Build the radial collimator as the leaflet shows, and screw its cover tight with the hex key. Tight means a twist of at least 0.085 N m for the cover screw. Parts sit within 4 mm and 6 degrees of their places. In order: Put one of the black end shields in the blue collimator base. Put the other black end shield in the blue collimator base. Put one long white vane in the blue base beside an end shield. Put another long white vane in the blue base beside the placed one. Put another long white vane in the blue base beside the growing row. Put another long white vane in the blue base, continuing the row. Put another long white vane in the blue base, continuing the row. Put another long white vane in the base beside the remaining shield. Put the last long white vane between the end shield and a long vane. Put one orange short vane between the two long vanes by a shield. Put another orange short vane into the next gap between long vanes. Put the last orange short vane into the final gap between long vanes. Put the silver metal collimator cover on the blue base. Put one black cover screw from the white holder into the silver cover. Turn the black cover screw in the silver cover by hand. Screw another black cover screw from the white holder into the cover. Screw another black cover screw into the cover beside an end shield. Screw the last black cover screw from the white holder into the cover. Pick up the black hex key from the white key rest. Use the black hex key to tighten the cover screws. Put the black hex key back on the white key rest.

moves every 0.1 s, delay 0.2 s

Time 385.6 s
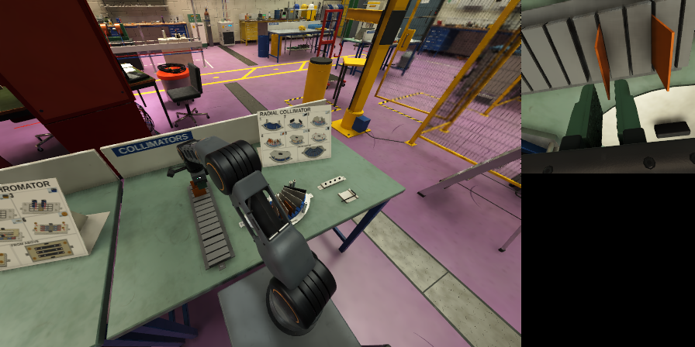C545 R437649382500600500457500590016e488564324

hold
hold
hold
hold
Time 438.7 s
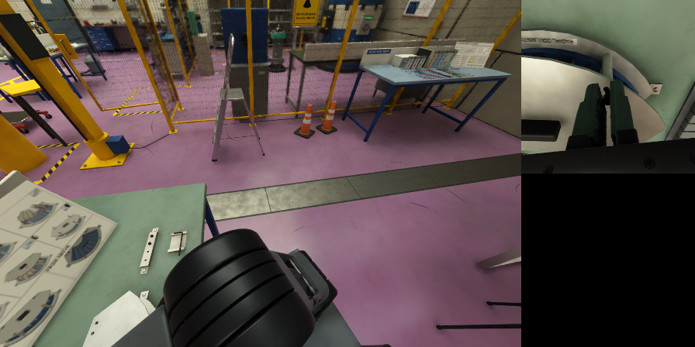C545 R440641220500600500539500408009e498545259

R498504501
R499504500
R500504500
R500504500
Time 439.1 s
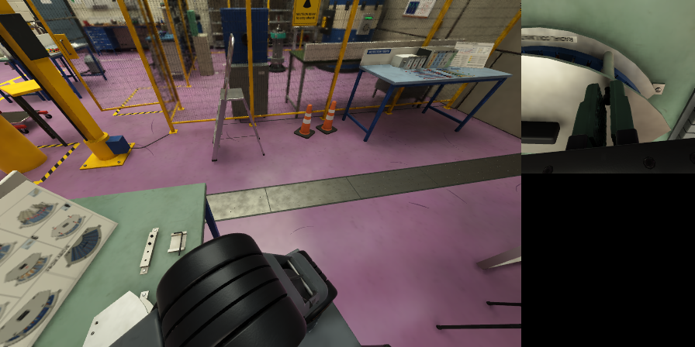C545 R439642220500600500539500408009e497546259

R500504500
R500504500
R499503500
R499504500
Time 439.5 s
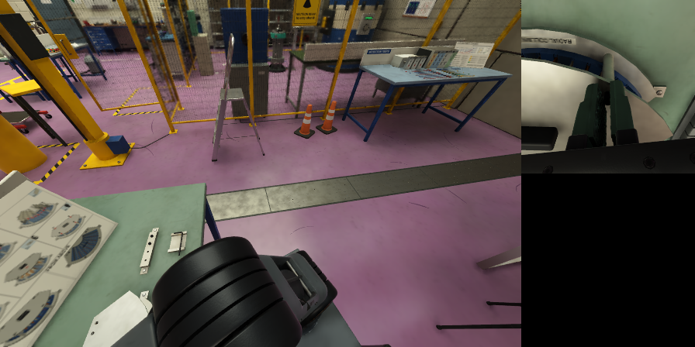C545 R439644220500600500539500408009e497546258

R500500500
hold
hold
hold
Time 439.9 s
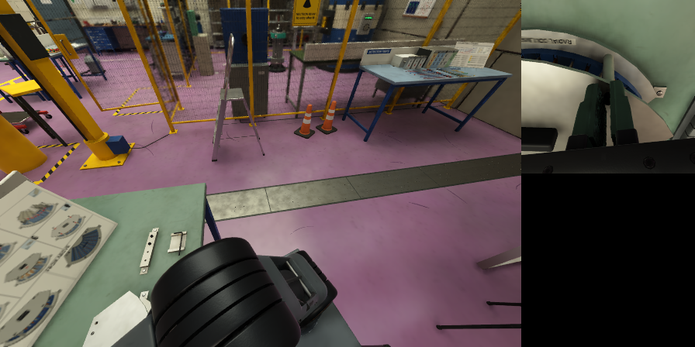C545 R439644220500600500539500408009e497546259

hold
hold
R499500500499524500500
R499500500499549500500
R499500500499558500500
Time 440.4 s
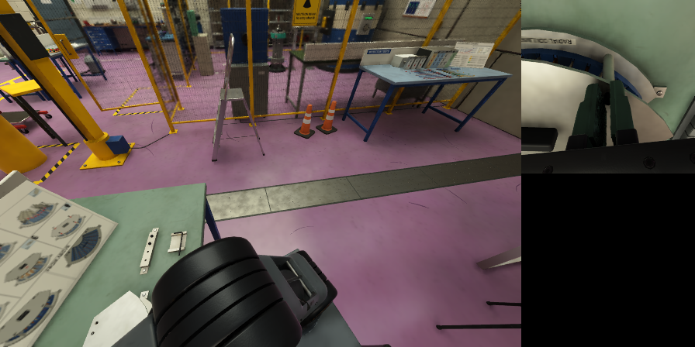C545 R439644220500600500526500403009e497546258

R499500500499559500500
R499500500499559500500
R499500500499559500500
R499500500499559500500
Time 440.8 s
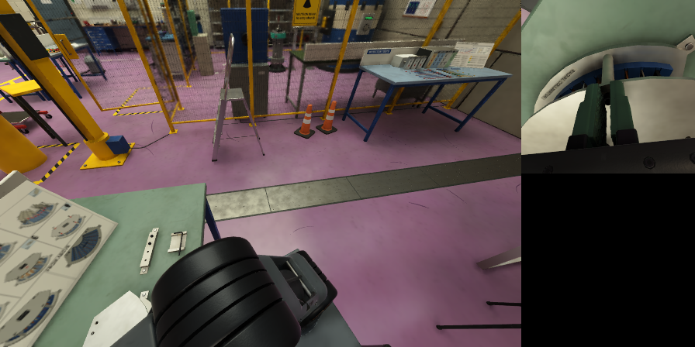C545 R439644220500600500442500418009e496546258

R499500500500554500510
R499500500500534500504
R500501500
R503502501500502500500
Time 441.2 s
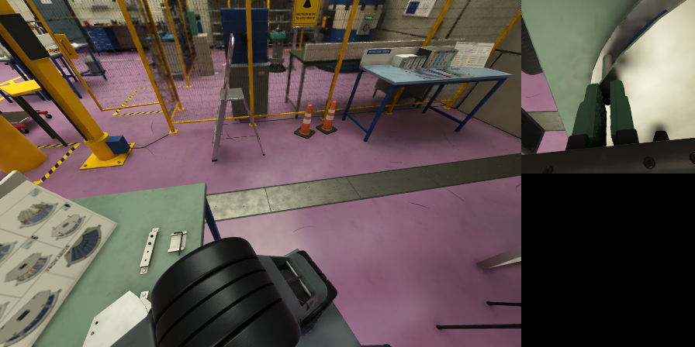C545 R439644220500600500403500478013e496546258

R505502502
R503501508
R500501513
R495501510
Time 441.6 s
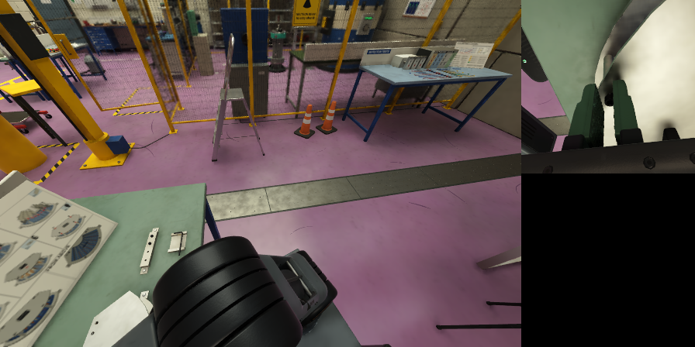C545 R439645221500600500402500479014e497546259

R492500503
R494500493
R498500486
R499500481
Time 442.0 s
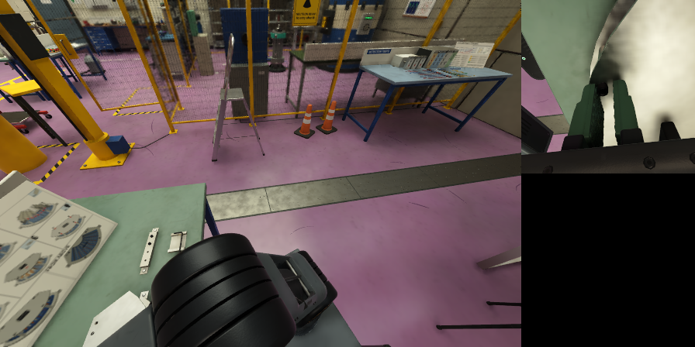C545 R437645223501600500402501479014e495546259

R500499481
R504499488
R507499497
R505499507
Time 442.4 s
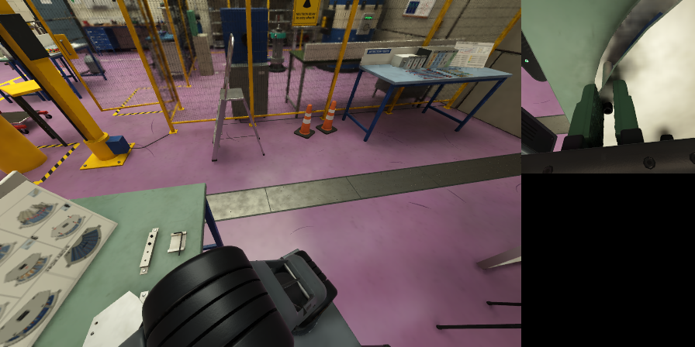C545 R439645217501600501402501479013e496547257

R501500514
R500500518
R499500518
R495500511
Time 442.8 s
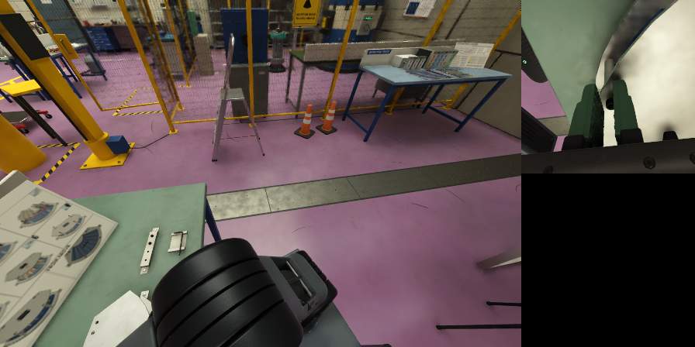C545 R439645221500600500402500479013e497546259

R492500502
R494500493
R498500486
R499500481
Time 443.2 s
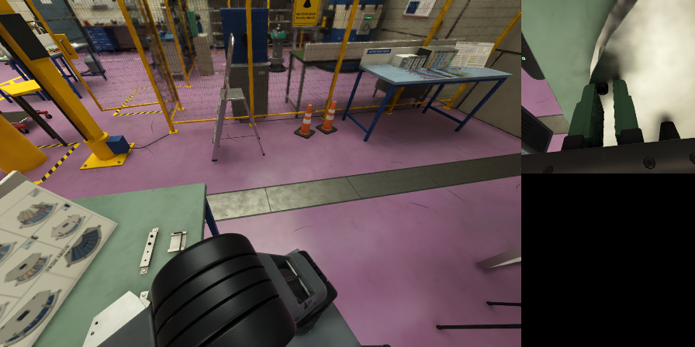C545 R437645222501600500402501479014e495546259

R500500481
R504500489
R507499497
R505499507
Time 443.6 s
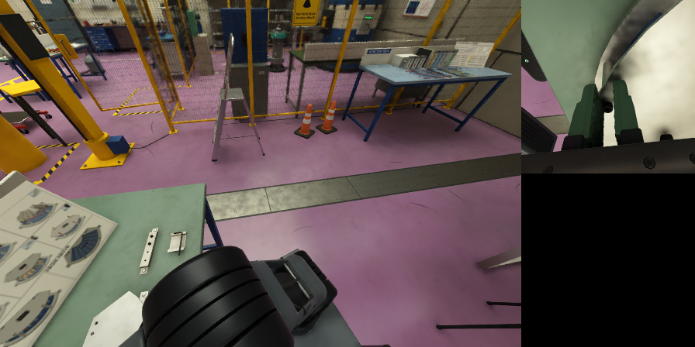C545 R439645217501600501402501479013e496547257

R501500514
R500500519
R499500518
R495500511
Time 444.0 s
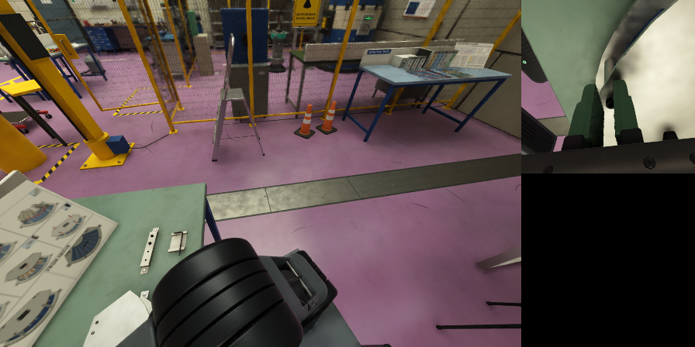C545 R439645221499600499402499479013e497546259

R492500502
R494500493
R498500486
R499500481
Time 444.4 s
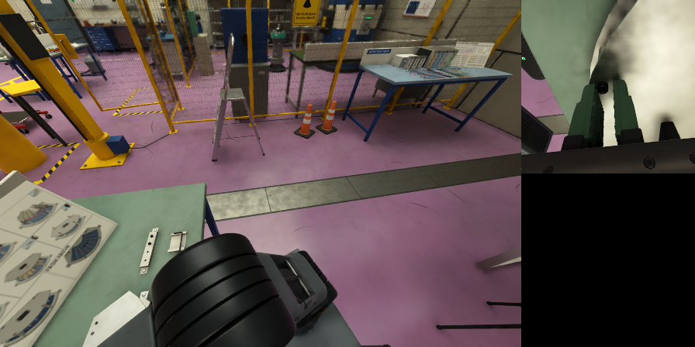C545 R437645222501600500402501479014e495546259

R500500481
R504499489
R507499497
R505499507
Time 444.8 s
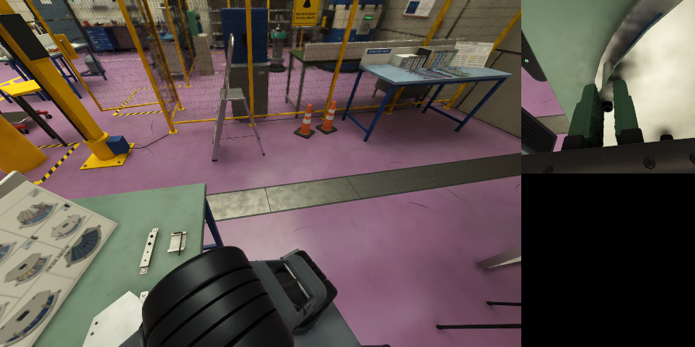C545 R439645217501600501402501479013e496547257

R501500514
R500500518
R499500518
R495501512
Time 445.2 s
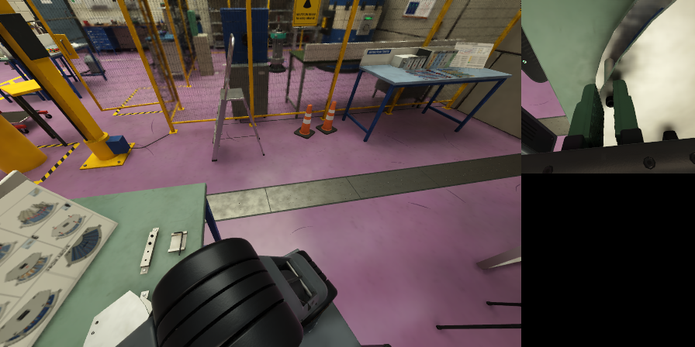C545 R439645221500600499402499479014e497546259

R492501503
R494501493
R498500486
R499499481
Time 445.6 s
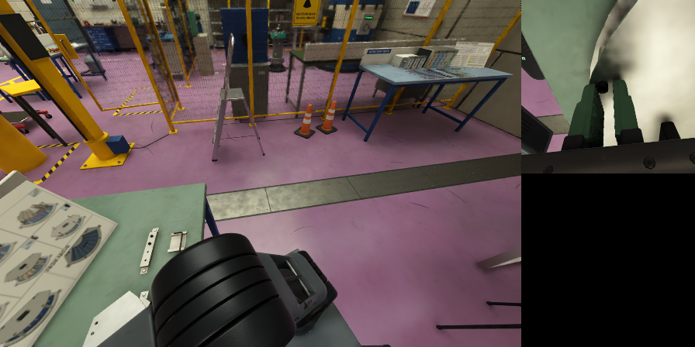C545 R437645222501600500402501479014e495546259

R500499480
R501497487
R502496494
hold
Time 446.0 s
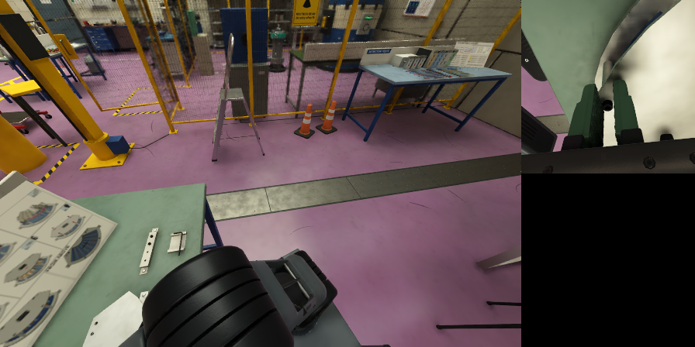C545 R439645217501600501402501479013e495547256

R501499500
hold
hold
R500492500500508500500
R499484503500517500505
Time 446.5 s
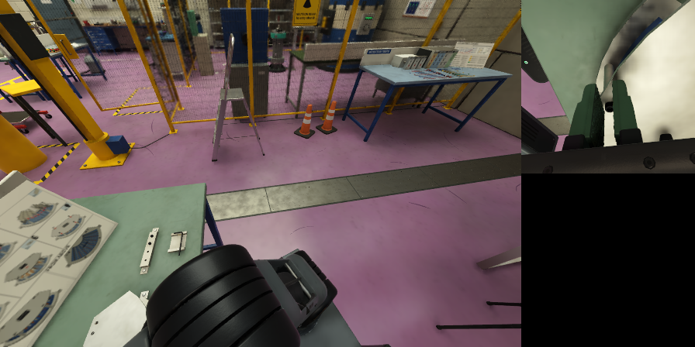C545 R439644216500600500402500479013e496547257

R494484516500523500500
R488489531500526500500
R484494542500526500500
R483496546500525500500
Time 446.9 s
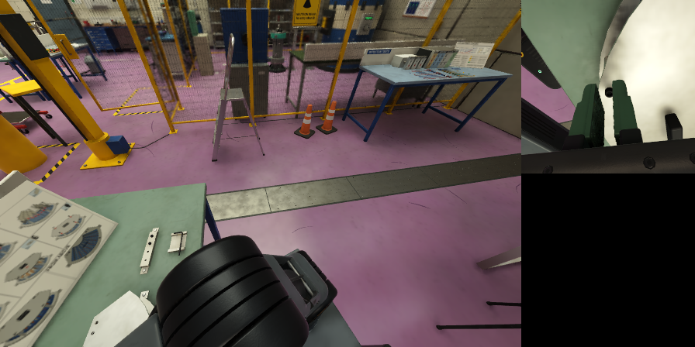C545 R437639221500600500400500506017e498545261

R483497548500525500500
R482497548500525500500
R482498548500524501500
R482498548501524501500
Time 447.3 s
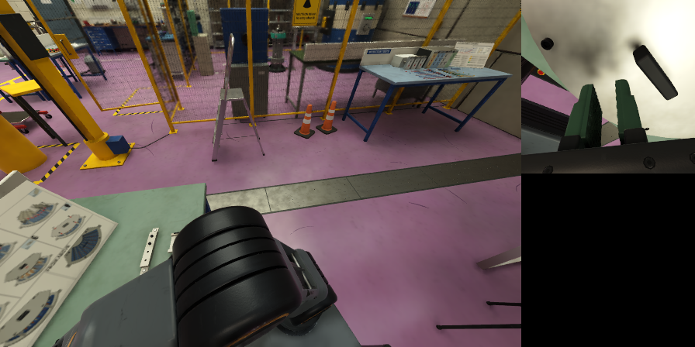C545 R430637241500600500410501543018e497544268

R482498548501524500500
R482498548500525500500
R482501548500525500500
R482504547501524500500
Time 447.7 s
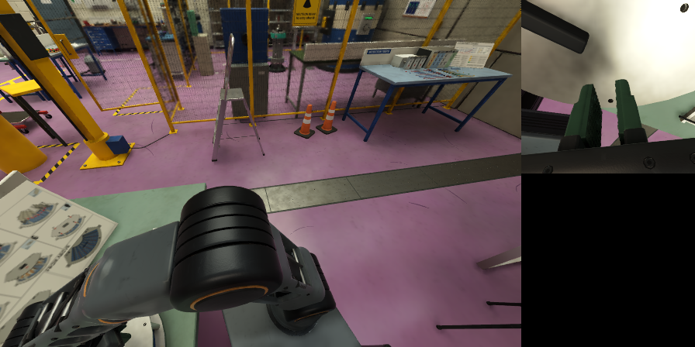C545 R422636262500600500431500573018e494544275

R482507547501524500500
R483509547500523500500
R483512547500523500500
R482513546501523501500
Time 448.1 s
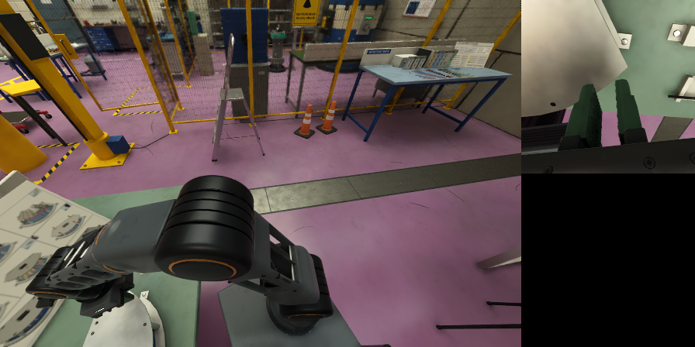C545 R414638282500600500463500593018e487548281

R482514545501523501500
R483514545500523500500
R483515546500523500500
R483516545500522500500
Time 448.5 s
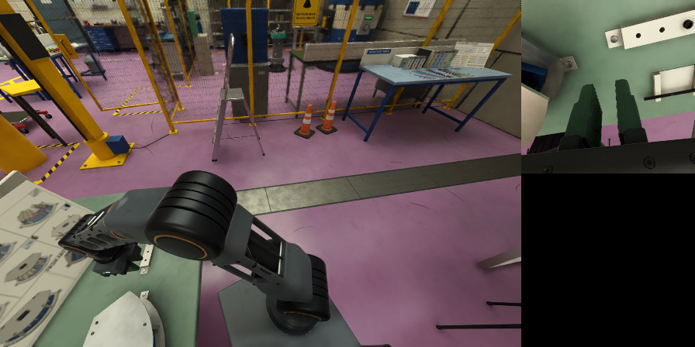C545 R406643302500600500497500600018e478555290

R486519537501519501500
R490523527501515501500
R494524514
R497522506500502500500
